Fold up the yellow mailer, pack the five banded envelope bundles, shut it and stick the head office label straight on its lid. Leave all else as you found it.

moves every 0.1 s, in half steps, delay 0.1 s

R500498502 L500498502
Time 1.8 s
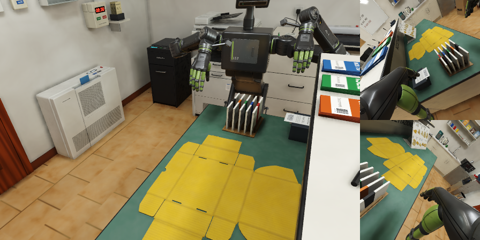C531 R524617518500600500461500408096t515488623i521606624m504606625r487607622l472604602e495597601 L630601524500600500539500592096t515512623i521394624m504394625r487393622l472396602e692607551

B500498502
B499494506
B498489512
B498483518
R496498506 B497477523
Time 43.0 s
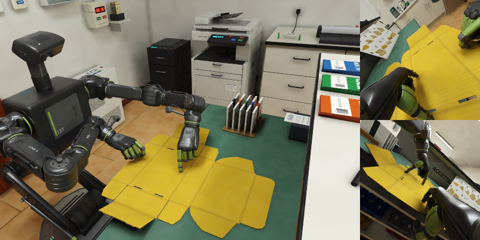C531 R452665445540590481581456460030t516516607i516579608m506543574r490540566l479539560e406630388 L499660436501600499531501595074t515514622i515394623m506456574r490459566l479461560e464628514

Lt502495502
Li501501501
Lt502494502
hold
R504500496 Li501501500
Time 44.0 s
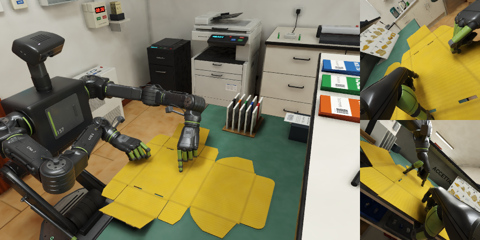C531 R458665442539590481581456460030t516516607i516579608m506543574r490540566l479539560e405629386 L499660435501600499531501595073t515514622i515396624m506456574r490459566l479461560e464628514

R523438490507500515500e497462490
R531436482509500517500e497454492 Lt502493501
R546446475509500517500 L498524502502500502500t502494501
R560462471509502515500 Lt504494501i502500500
R567478469509502513500t501503499
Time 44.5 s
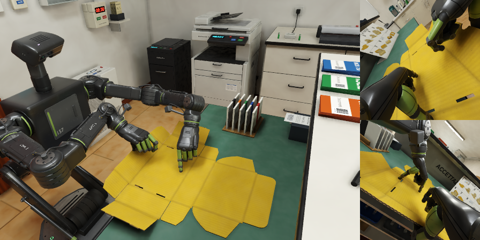C531 R466652438526596487586471458032t515513608i516579608m506543574r490540566l479539560e403621384 L499660435502600500531499595073t513513622i514393623m506456574r490459566l479461560e464627513

R565494469507500513500 L498522502i503502501
R552504472t501503499 Lt504494502i503502501
R542510479502502502500t501504498
R519506489t500504498 Lt504495502
R492494503e500490498
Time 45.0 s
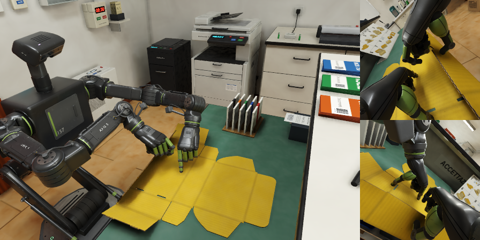C531 R479652432518598491588480457030t516515607i516579608m506543574r490540566l479539560e404620385 L500660435501600499531500595073t515513622i514394623m506456574r490459566l479461560e464628513

R465488515498500496500 Lt504495501i504502501
R446490526495500492500 Lt503495501
R436502527493500487500 Li504502501
R432516523493500487500t499499500
R438502503497494492500t499497502i500501502 Li503503501
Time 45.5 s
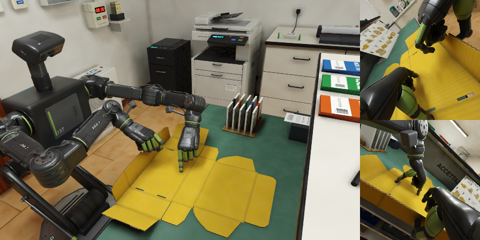C531 R467650437525596488586472458028t516518606i516579608m506543574r490540566l479539560e403619383 L500660435501600499531500595072t515513622i515394623m506456574r490459566l479461560e464628514

R447466480502484498500i500500501e458482451 Le500510502
R459436461508476505500t499495505i499503505e439468437 Le500510502
R467422453512474507500t500497503i500502502e427468434 Lt503495501
R477426440515478507500t500497505i500504506
R486438425520484506500t500498503i500502502
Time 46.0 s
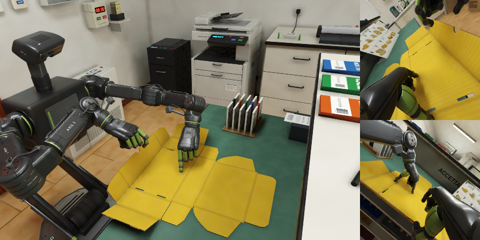C531 R456638429526596498592474472035t515512611i515581612m506543574r490540566l479539560e391615370 L500660435501600499531500595072t515513622i516394624m506456574r490459566l479461560e464628514

R495450413526488502500t500497505i500504506
R497460408530492502500i500501502
R499466404530496502500t500496505i500503505 Li503503501
R499466404528496502500t500499503i500501502 Li502503501
R499466404528496500500t500497505i500503505
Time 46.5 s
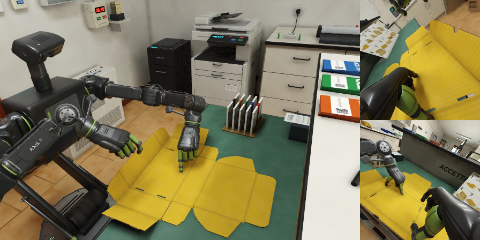C531 R455626404522594525595484475042t515508618i515586619m506543574r490540566l479539560e368618357 L500660435501600499531500595072t515513622i516394624m506456574r490459566l479461560e464628514

R501466404530496500500 Li502503501
R500472420526496502500t502498504i500502504e473500492
R501480440518498501500t501499502
R501486464510498499500t501498502 Lt502494502
Rt499499501 Li502502500
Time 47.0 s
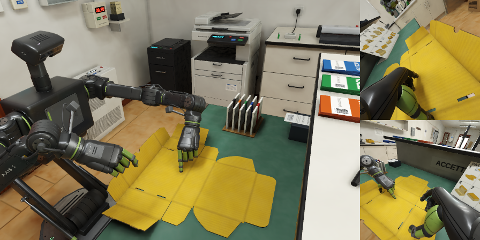C531 R455618383520586546596491475046t516505623i515589624m506543574r490540566l479539560e359619354 L500660435501600499531501595072t515513622i515395624m506456574r490459566l479461560e464627514

R500498500 Li502501500
hold
Lt502494501i502499500
Li502499499
R500498504 Li503498499
R502498506
hold
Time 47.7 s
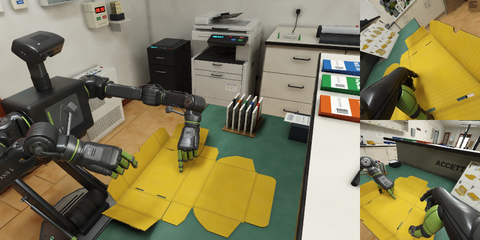C531 R455618382520586547597491476047t515504624i515589624m506543574r490540566l479539560e358619354 L500660435501600500531500595072t515512622i515394623m506456574r490459566l479461560e464627514

R502498504500500502500
R500498502 Lt502495501
Li502498499
hold
Ri500501500
Rt500497500i501504501m500500507r500499502
Rt500492500i503509501m499508527r500499518l501498508
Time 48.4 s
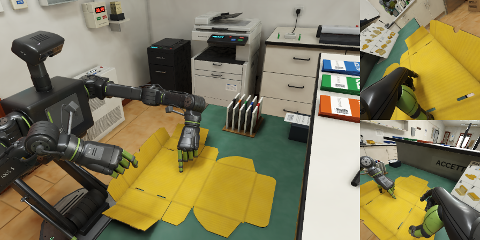C531 R455618383519586547597491476047t515504624i515589624m506543574r490540566l479539560e359619354 L500660435501600500531500595072t515512622i515393623m506456574r490459566l479461560e464627514

Rt500487499i505513500m498533545r498514543l500504531 Li502497498
Rt500487499i505511499m498556542r497553552l496531547
Rt500491499i503507499m499549523r497567535l492561535
Rm500530506r499552512l491559512
Rm500514500r501519499l497534496
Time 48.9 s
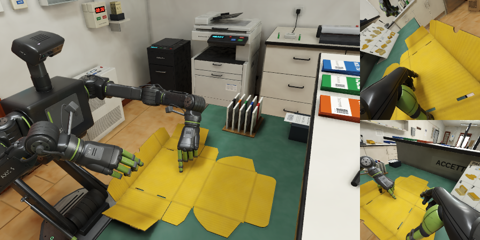C531 R455618383519586547597492476095t515489623i521605624m504592626r487583623l475567608e359619354 L500660435501600500531500595072t515512622i515393623m506456574r490459566l479461560e464627514

Rr501506499l500513494
Rm500504499
hold
hold
hold
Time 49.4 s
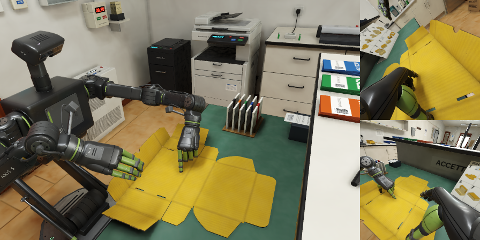C531 R455618383519586547597491476096t515488623i521606624m504606625r488606622l472604602e359619354 L500660436501600500531500595072t515512622i515393623m506456574r490459566l479461560e464627514

hold
Li503496498
hold
L496520504t503495501 B501498501
L496520506500502502500 B501495503
L496520506500504502500 B502492506
L493520508500504502500 B503489508
L493520510500504502500i502497498 B503488508
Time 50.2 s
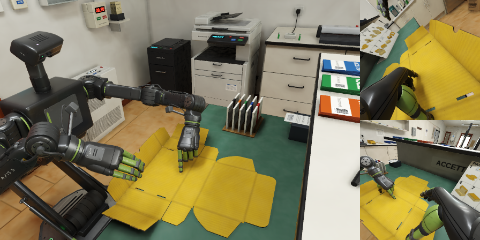C531 R456618382519586547597491477096t515488623i521606624m504606625r488606622l472604602e360619352 L500660436501600500531500595072t515512622i516392623m506456574r490459566l479461560e463627513

L495518510 B503489507
L493518508500504504500 B503490506
L494518506 B502493505
L494518504500502502500
hold
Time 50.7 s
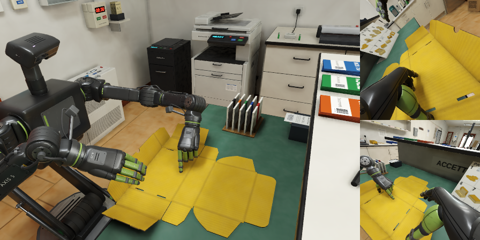C531 R458618378518586548597492479096t515488623i521606624m504606625r488606622l472604602e363619346 L500660435501600500531500595073t515512622i515392623m506456574r490459566l479461560e461628511

L496518504t503495501
hold
hold
L500498502500500500500
hold
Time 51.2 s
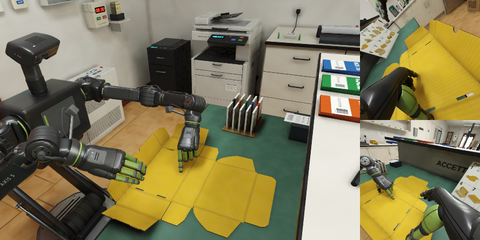C531 R457618379518586547597491479096t515488623i521606624m504606625r488606622l472604602e362619346 L500660436501600500531499595072t516511622i515392623m506456574r490459566l479461560e462628511

hold
R498496504 Lt499501501i500497498
Lt498502501
L498502502t498501500
Li500497498
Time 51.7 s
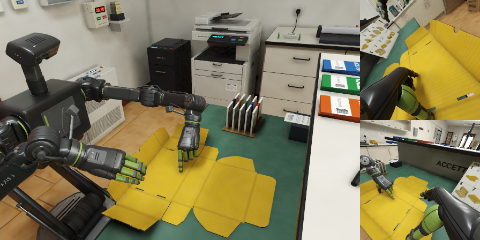C531 R458618379518586548597492479096t515488623i521606624m504606625r488606622l472604602e362619346 L500660435501600500531499595070t517509624i516392623m506456574r490459566l479461560e462627512

L498498502
L498480502t498500500
L498460504500498500500t498498500i499498498
L492448505500488500500t499501500i499500500
R498498502t500501500i500499500m500499500r500499500l500499500 L483454509500474500500t500501501i499502501
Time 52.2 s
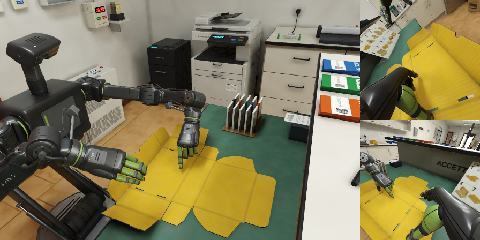C531 R458618379518586548597492479096t515488623i521606624m504606625r488606622l472604602e362619346 L500655436501600500529499596068t515509623i515394623m506456574r490459566l479461560e462626511

R506500494506502500500 L479474512498468500500i500502501
R515502483514506503500t500503501i500497501m500496500r500496500l500498501 L479492514498466500500i500503501
R524504472520508506500t500503501i500497501l500498502 L477500512500464500500
R531506462526510506500t500505501i500495501m500495500r500496500l500497502 L475502510500464502500t500498501e501502544
R535508459528512506500t500509502i500495501m500499500r500497500 L475502510498464502500i500501500e499504540
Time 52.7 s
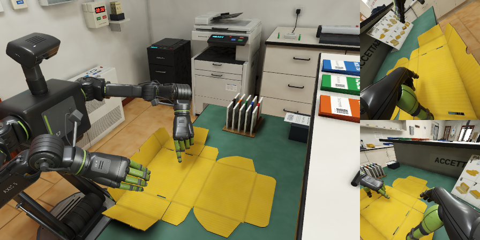C531 R462619374517581557597497474096t515491624i521602625m504603625r488602622l472602604e364620347 L494650438501600501498499600067t515510624i515398625m506456574r490459566l479461560e462627523

R535508459528512504500t500505500i500495500m500495500r500497500l501500500 L477502512498464500500t500496501e497508536
R535506461528512504500t500507501i500497500m500497500r500496500l500497502 L477502512500464500500t500498500e498502530
R535508459528512506500t500515501i500492501m500494500r500494500l500495503 L477504512500464500500
R535506459528512506500t499500500i501500500m500499500l500496502 L477502512500466500500t500495501i500502500m500500499r500500499l500500499
R535508463530512506500t500507500i500495500m500497500r500495500l500495502 L477504512500466502500t500499500i500498499m500500501r499500500l501500500
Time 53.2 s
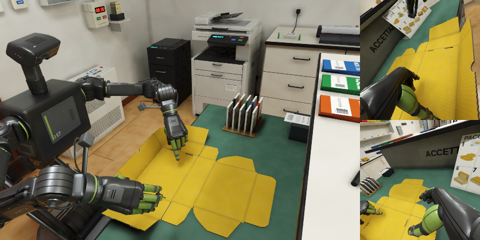C531 R472621363520563575593512465074t515505626i521593626m504596625r488596622l472597606e373622350 L488652441501600500464500593062t515507624i515403626m506456574r490459566l479461560e462627533

R539516467530514506500t500496498i500499499m500495500l500497501 L477506512500464502500t500493501i500501500m500500499
R542524469532516506500i500498499r500496500l500497501 L479508510500466500500t500501499i500495498m500500501
R548534482532516506500t500497499m500499500 L485518509500476500500t500495501i500498500m500500499
R552544496530518506500t500509500i500494500m500497500 L490526505500486500500t500503499i500493498m500500501
R556554508528518506500t500501500i500498500m500498500 L494528504t500496501i500498500m500500499r500500499
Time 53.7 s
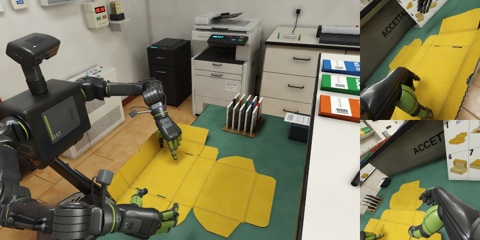C531 R485628356527540587586530459074t515503624i521591625m504592625r488590622l473589609e385623357 L483655443500600500439500580055t515502625i515406627m506457574r490460566l479461560e461628536

R553556514528516506500 L496522502498500496500t500490501i500507501m500500497r500500497l500500497
R541548515522514504500 L496512504493500487500t500503500i500498499m500500501r501500500l500501500
R527532512514512501500 L494500506490500479500t500506499l500500501
R514516505 L492502505490500477500t500506499m500500502r500500502
R504502502502502500500 L492502505490502475500t500506498
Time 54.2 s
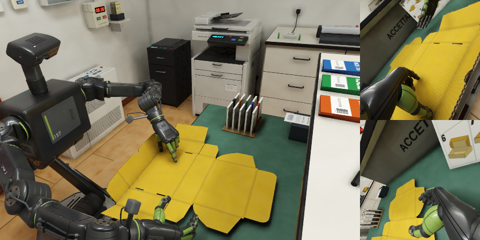C531 R497640358537523590579542456070t515504624i521589625m504590625r488590622l473589609e393628364 L482659444511599495439511578057t515502625i515403626m506457574r491460566l479461559e460632540

L492502505490502475500t500505499
L492502505488500475500
R498498502 L492502505488500475500e490516519
L494504506490500477500e492512521
L496502504491500481500
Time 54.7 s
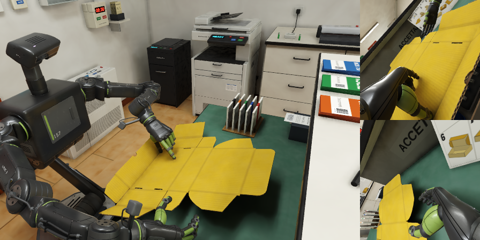C531 R497640358538523590579542456070t515504624i521589625m504590625r488590622l473589609e394628365 L481658444534593485444532576062t515506624i515401625m506457574r490460566l479461560e458636545

L496504504493500485500
L498504504
Lt501500499
hold
Lt501500500
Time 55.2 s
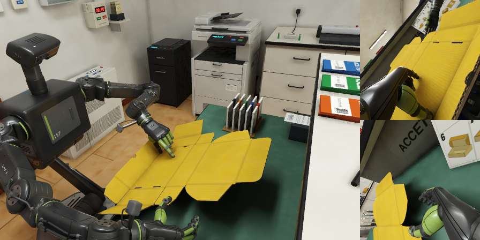C531 R497640358538523590579542456070t515504624i521589625m504590625r488590622l473589609e394628365 L480658444541589482447539575063t515507624i515401625m506457574r490460566l479461560e457637547

hold
Lt501499501
R498496502 Li499501500
Lt501499500
R496496500 Lt501498500
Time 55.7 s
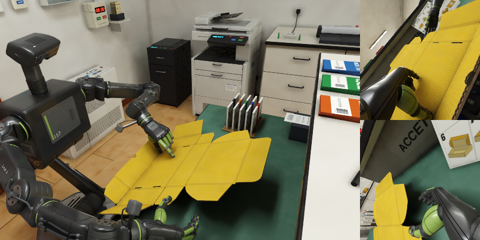C531 R497640359538523590579542456070t515504624i521589625m504590625r488590622l473589609e394628365 L480658444541589482447539575062t515506624i515401625m506457574r490460566l479461560e457637547

hold
Lt501498501
hold
R501498510 Lt501497501
R506498525 Li501501501
R513496543
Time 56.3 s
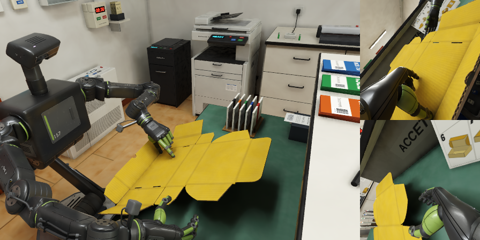C531 R497639359538523590579542456070t515504624i521589625m504590625r488590622l473589609e394629364 L480658444541589482447539575062t515506624i514402625m506457574r490460566l479461560e457637547

R519494560e492512497
R523494568 Lt502497501
R521496568
R519494566498500498500
R516490557493502491500 Lt501497501
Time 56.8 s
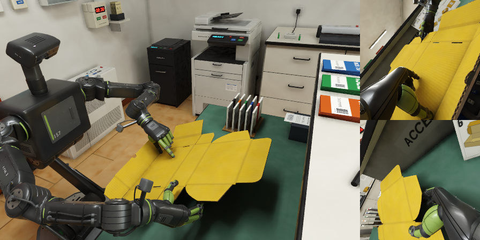C531 R502639374538523590579542456071t515504624i521589625m504590625r488590622l473589609e392633364 L480658444541589482447539575061t515506624i515402626m506457574r490460566l479461560e457637547

R505490542487504485500 L502504500500500500500t500494501i500504501m500500499r500500499l500500499
R492490525484504477500 L502504500502500504500t499489502i500510502m500500497r500500497l500500497
R481482515484502473500 L502506498505500510500t500484502i501515502l501500497
R469474516486498473500 L504508496507500517500t500485501i501515502m500500497r500500497
R461470517488496475500e458512475 L506512498509500519500t501488501i501514502m500500497r500500497l501499497
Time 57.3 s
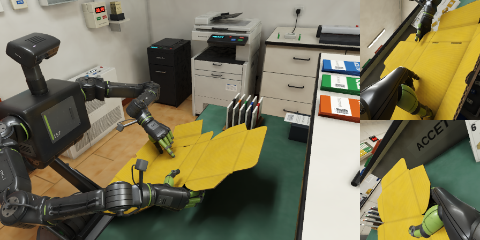C531 R502636384544527586583523450071t515504624i521590625m504590625r488590622l473589609e387638361 L481657444538591483446537575054t515500626i514404626m506456572r490460564l479461558e457637547

R458472519490496477500 L508516501512500521500t500494500i501511501m500500497
R454476523488496477500i500500501 L508518503512500523500t500501500i501507501m500500497r500500497
R446480528486498475500i501498501 L508520503512500523500t500505499i501504500m500500497r500500497l500500498
R437486531484498473500 L508520503514498521500t500508499i501501500m500500497l500500498
R433494533484498471500 L506522502514498521500t500509499i501500500m500499498r500499499l500499498
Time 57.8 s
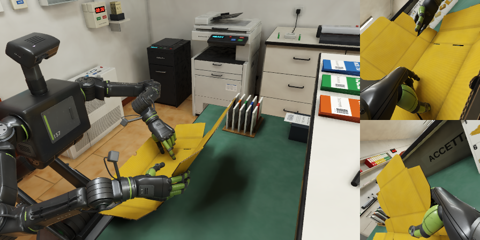C531 R490630389548526584587497451072t515504624i520592626m504590625r488590622l473589609e374642354 L481658443522597488442523578043t515490626i515407627m506456567r490460560l479460554e459633544

R435502533484500473500i501497500 L506522502514498523500t500508499i500499500m500499500l500499500
R437510533484500475500i500497500 L508522505514500523500t500508499i499498499m500500502r500499502l500500502
R439518533484498475500 L508520505513500519500i499497499m500501504r500500503l500501503
R445522532486498475500 L506520504509498515500t500506499m500501504r500500503l500501503
R477510516493498487500e476502496 L504518504507498511500t500506500m500500503r500500503
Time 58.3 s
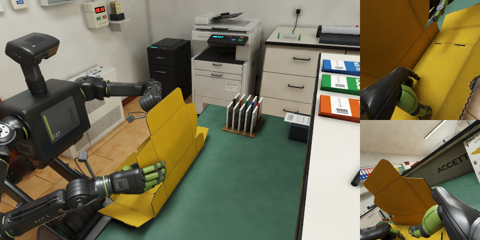C531 R472632397555525580582468454071t515504624i521590626m504590625r488590622l473589609e356648350 L482659443505600497439505579051t515498625i516406626m506456568r490459560l478460555e460631538

R527488494505500510500e524480496 Lm500500502l501501502
R564478479514500527500i500498500e558472500 Lt501504500i499498500m500500502
R574488474517498533500 Lt501503499r500501501
R570500473515498533500 L500516506t500502499i500499500l500500501
R562508473509500535500 Lt500498500i501504501m500500499l500499500
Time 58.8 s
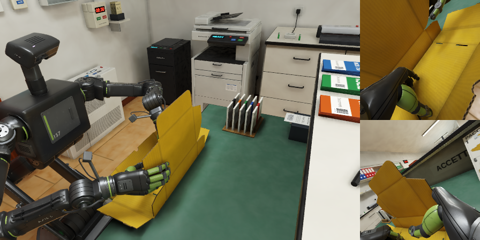C531 R479631394552524582585478452070t515504624i521589626m504590625r488590622l473589609e362645351 L483659443501600499439501579055t515501626i515404626m506457572r490459563l479461557e461630537

R550514478501498536500 Lm500500497r500499498l500499498
R533516483493496536500 Lt500499500i500502500r500500497
R519516483487496535500i500501499 Li500501500r500499498
R515516485485496535500 Lt500501500
R513514487483496533500 Li501500500m500500501
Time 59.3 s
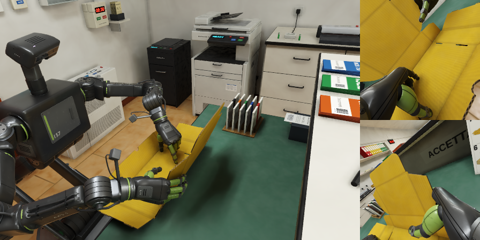C531 R490635386540539582589505454070t515504624i521588625m504590625r488590622l473589609e376637354 L483659443500600500438500579056t515501625i514404626m506457569r490459562l479460556e461630537

R511514485481494533500i500501500 Lr500500501l500500501
R509516485480492531500 Lt500502500m500500502
R503518486478492528500i500501501 Li500499500m500500502r500500502l500501502
R497520486474490524500
R493520485470488520500
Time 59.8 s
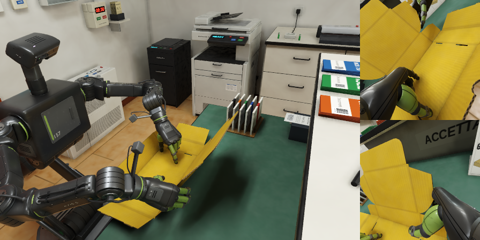C531 R492640381522562575587522457071t515504624i521590625m504590625r488590622l473589609e386627358 L483659443500600500438500579056t515501625i515404626m506457571r490459563l479460557e461630537

R489520485469488518500 Lt500501499i500501500
R487522485469488518500 Lt500499500i500503501m500500499r500500499l500500499
R489518487473488516500 Lm500500498r499500498l500499498
R493512489481492513500 Lt500499500i501502500
R494508494487496507500 Lt500501500
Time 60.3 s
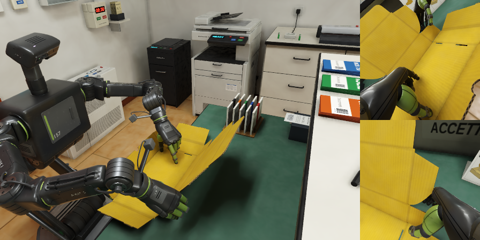C531 R489647376502582557588525460071t515504624i521590626m504590625r488590622l473589609e392621362 L483659443500600500438500579056t515501625i515404626m506457571r490459563l478461557e461630537

Lt500499500i501503500m500500499
Lt500499500i500502501
R500498502 Lt500501500i500501501l501500500
Lm500500501
R502498502 Lt500502500i500500499r500500501l501500501 B500501499
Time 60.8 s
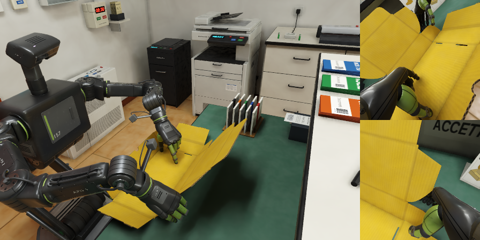C531 R488649375499585552588526460071t515504624i521590626m504590625r488590622l473589609e393620363 L483659443500600500438500579056t515501625i515404626m506457569r490459562l478460556e461630537

R504498498500498500500i500499499 L500516502t500501500m500500502 B498503497
R508498497 L502516500500498500500t500499500i501503500m500500501 B496506495
R512496497498496500500 L504516498500496500500t500499500i501501501m500500499r500500499l500500499 B495508493
R516496497i500501500 L504516498t501500500i501501501 B494510491
R516498497500496500500i500501501 L506516496500498500500t500501500i500500501m500500499r501500500 B494511491
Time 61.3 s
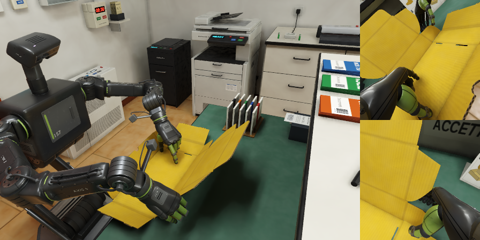C531 R488649374498585552588526461070t515504624i521589625m504590625r488590622l473589609e393619367 L483659443500600500438500579056t515502625i515404626m506457571r490459562l479460557e462630537

R514498495 L504516496500498500500i501500500m500500501r500500501l500500501 B494510491
R512498495500498500500 L504516496500498500500i501499500m500500502 B495509493
R508498497498498500500 L502516498502498500500t500498500i501503500m500500501 B496507495
Lt500496501i501506501m500500498r500500498l501500499 B498504497
R502498500 Lt499497500i500505501m500500497r500500497l501499498
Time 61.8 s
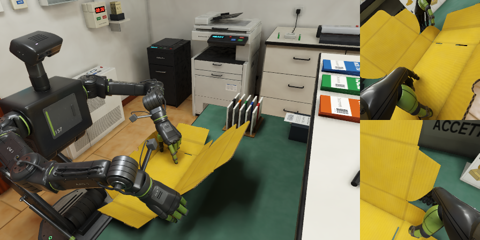C531 R488649375498585553588526460071t515504624i521590626m504590625r488590622l473589609e395617377 L483659443500600500439500579056t516501625i515403626m506457571r490459563l478460557e463630537

Lt499499500i500504501m500500497
Lt499500500i500502501l500500499
Ri500499500 Li501502500
Li501501500m500500501r500500501l500501501
Lt500496500i501505500
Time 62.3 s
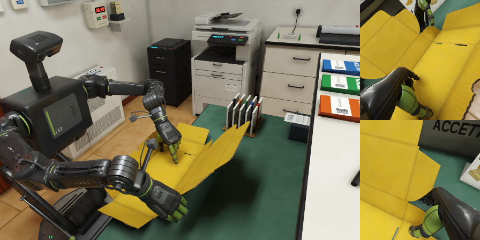C531 R488649375498585552588526460071t515504624i521590626m504590625r488590622l473589609e395617378 L483659443500600500439500579055t515501625i514404626m506457568r490459560l478460555e463630537

Lt500495500i501507501m500499499r500499499l500500499
Lt500496500i501505501m500499498r500499498
Lt499498501i500503501
Ri500500499 Lt499499500i500502500l501500500
L500502502500500500500t499501500i500501500m500501502r500500501l501500501
L500510502m500501503r500501502l501500502
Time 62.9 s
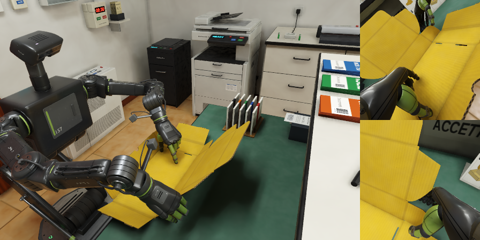C531 R488649375498585552588526460070t515504624i521589625m504590625r488590622l473589609e395617378 L483659443500600500439500579056t515501625i514404626m506456566r490458559l478460554e463630537

R492498503500500498500i501501500 L500514502i501500501r500501503
R477500508500500496500 L498514504t500501500i501499500m500500502l500500502
R461506513498498494500 Lm500500502r500500502
R444508518499496490500 Lt500499500i500501500l500501501
R436506523499492486500i499499500 Lt500498500i500502500m500499500r500500499
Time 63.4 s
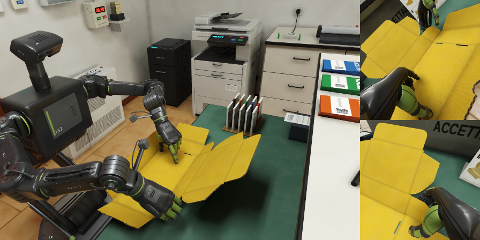C531 R482649376502586551589522461072t515504624i522592625m504590625r488590622l473589609e388620371 L483659443500600499439500579057t515502625i515404626m506457570r490459563l478460557e463630537

R440502529499486484500i499496501 Lt501498500i500501500m500500499l500500499
R451494534497478484500 Lt501499500i499500500r500500499
R465490537497472484500i500496501 Li500499500
R480488547497470484500i500496501 Lt502500500m500500501r500500501l501500501
R493490562497472486500i500495501e498508500 Lt501500500r500500502
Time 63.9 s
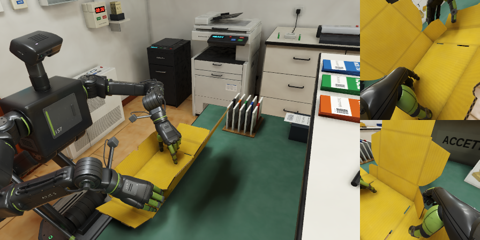C531 R469649384506586550597506477072t515504624i520592625m504590625r488590622l473590609e370628361 L483659443500600499439501579057t514503624i515405626m506457570r490459562l478460556e463630537

R503492560497480490500e506500502 Li500498499m500500502
R514498547i501498500 Lt501500500l500500501
R514500529 Lt501501500r500500501
R505498510 Lm500500501
R489496487i501501499 Ll500500501
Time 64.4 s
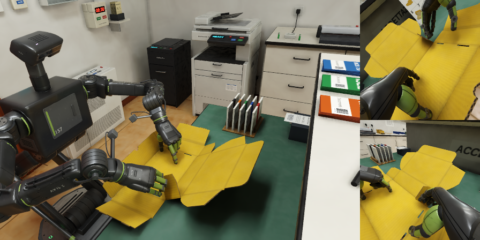C531 R470648396506587549599500488069t515504624i521586626m504590625r488590622l473590609e372629362 L483659443500600499439501579058t514503624i516404626m506457572r490459564l479460558e463631537

R469492459i501502499 Lr500500501
R461486439502504502500i501503499
R464476427501514508500i500503500
R466468445494512504500 L500514504m500500501
R469460486483500493500
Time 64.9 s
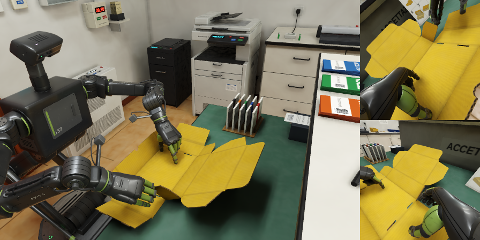C531 R463644382507587549598503482071t515504624i522589625m504590625r488590622l473590609e365628358 L483659443500600499439501579058t514503624i515404625m506457573r490459565l478460559e463631537

R471458516475490484500
R474460530473486480500
R467468538474484478500
R458476547476484478500e455494490
R448488556480484478500e443496490
